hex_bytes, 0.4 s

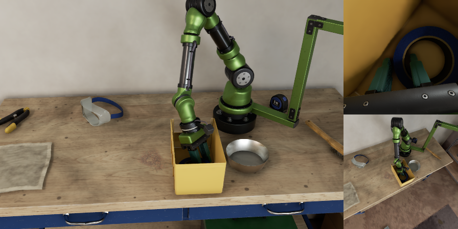R 104 803 934, 31 91 -27, -64 -1 -77, 36. Camera 826, 0 55 84, 100 0 0

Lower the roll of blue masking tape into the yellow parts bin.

8798016F78008008009DD
